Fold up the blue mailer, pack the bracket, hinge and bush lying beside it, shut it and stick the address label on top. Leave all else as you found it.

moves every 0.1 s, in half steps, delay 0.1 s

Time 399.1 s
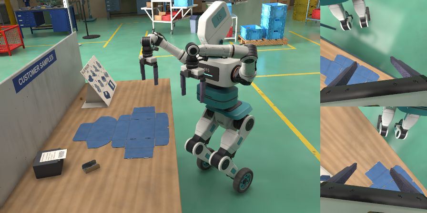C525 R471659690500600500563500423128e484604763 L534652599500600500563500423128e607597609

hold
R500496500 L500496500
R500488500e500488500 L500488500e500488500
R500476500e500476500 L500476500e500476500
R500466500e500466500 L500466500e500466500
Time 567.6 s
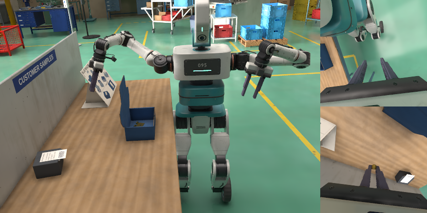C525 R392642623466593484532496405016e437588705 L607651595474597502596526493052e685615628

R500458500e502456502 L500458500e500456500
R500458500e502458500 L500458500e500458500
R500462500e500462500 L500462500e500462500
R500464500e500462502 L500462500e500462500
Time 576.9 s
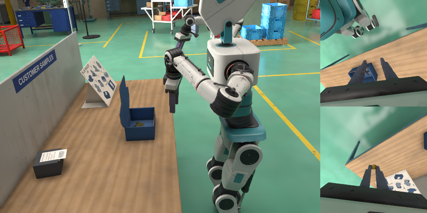C525 R515631731462592512441486420016e616579722 L505636542496596526470524408052e548597466

R453520410489452509500 L451504514499526512500
R455522410489452509500 L451502514499526512500
R457522406491452509500 L449502512499524512500
R461520407491452511500 L449504514501524512495e479498512
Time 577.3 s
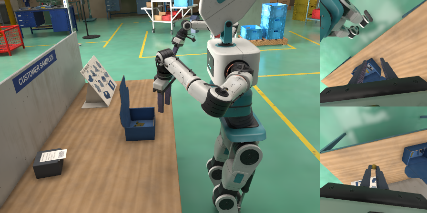C525 R505636711455589490476477406016e609585727 L494637545493596527450520416052e541598470

R463520407489452511500 L451504514501526514500
R463520407491452513500 L453502514499526514482
R463522409493452513500 L453504514499526512500
R463524409495452514500 L453504514499526512500
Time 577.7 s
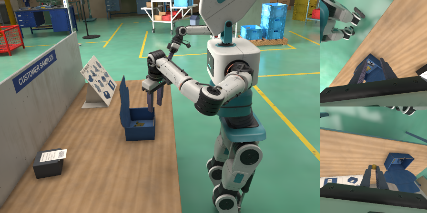C525 R496640690456584468514471405016e598591732 L483638548489595528432514428040e535598474

R465524413497452516500 L453502514499524514500
R469526415501452516500 L455504514499524514500
R471526417501452516500 L455504514501526512500
R471528417501454514500 L455504514501526512500
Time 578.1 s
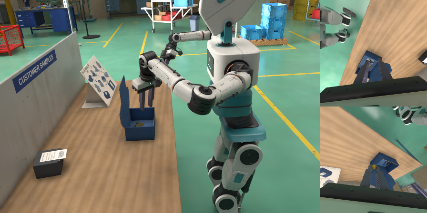C525 R489646671462578450551472418016e582598735 L473639551486594530418506442034e530599478

R471528417503454516500 L455506514499526514500
R472530419503452516500 L457506517499526514500
R472530419501452516500 L457506515499524512500
R469530417501454516500e410542469 L457506515499524512500
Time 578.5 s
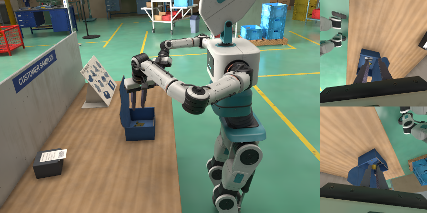C525 R482652652474575439580481443016e563608733 L463640555484593533408498460034e525601482

R467532417501454516500e407540458 L457506517499526514500
R467532417501452514500e406540448 L457506515501526514500
R468532421503454512500 L459506515501524512500
R468528427505456512500 L459506515499526512500
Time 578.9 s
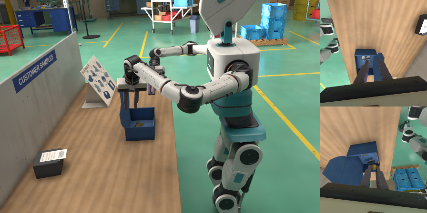C525 R475660634490573433597491476016e542617724 L453641558482592536403489479034e520602488

R471524439507460513500 L457508517499526514500
R474518454507468511500 L461506515499524512500e482500525
R484510475505482506500 L477502508499514508500e491496513
Le500498500
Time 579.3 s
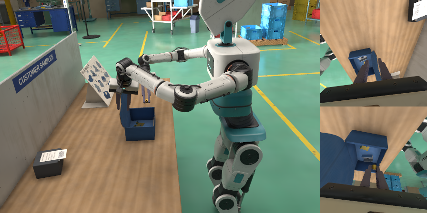C525 R469665620505576435600499506016e525622709 L444643561482590539402481499034e516603494

L500500500
hold
hold
hold
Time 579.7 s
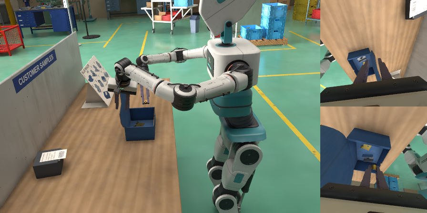C525 R468665619505577436600501508016e524622708 L443643562481590539402479500034e515602494

R501530486
R500562472
R501574464
R501572466e494526479
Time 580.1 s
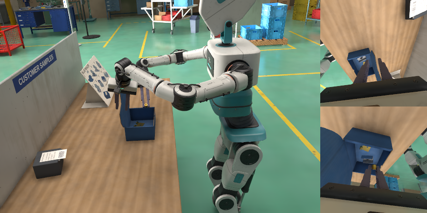C525 R468670617505577436600500509016e523625706 L443643562481590539402479500034e515602494

R500570470
R500566476
R501554482
R501538490
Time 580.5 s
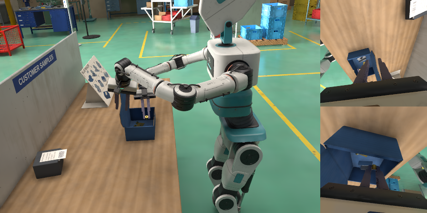C525 R468688609505577436600500509016e522632701 L443643562481590539402479500034e515603494

R500526494
R500520496
R498518496
R498516496500500500510
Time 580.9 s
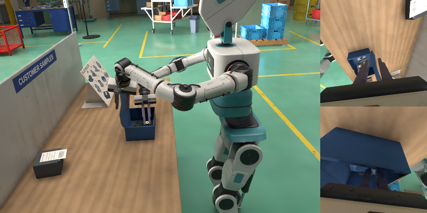C525 R468694608505577436600500508016e522635699 L443643562481590539402479500034e515603494

hold
hold
hold
R500500500
